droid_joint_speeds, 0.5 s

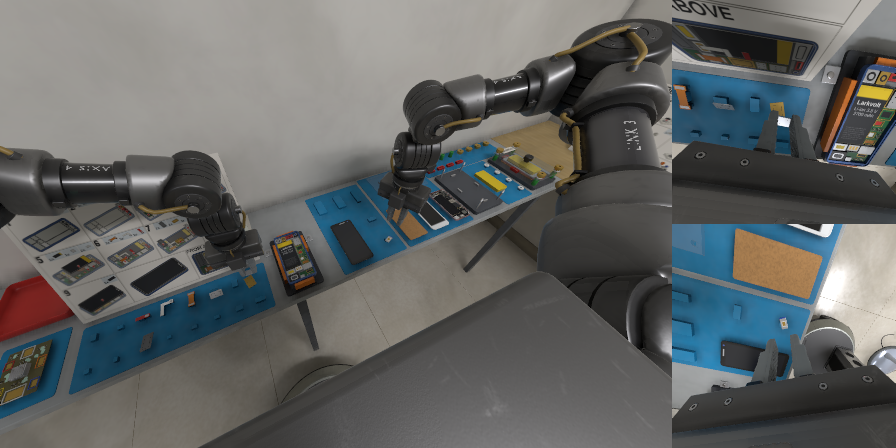R joints 115 51 -120 126 -73 7 43, 427 -341 105, 0 0 -100, -87 -49 0, 19. L joints 101 7 -113 105 -67 6 3, 468 64 47, 0 1 -100, -6 -100 -1, 17. Torso joints 634. Base. Camera 121 -31 563, 59 -26 -77, -40 -92 0

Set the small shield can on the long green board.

[0.00, 0.00, 0.00, 0.00, 0.00, 0.00, 0.00, 0.83, -0.06, -0.62, 0.03, -0.86, -0.07, 0.26, -0.03, 0.86, 0.001, 0.000, 0.000, 0.000]
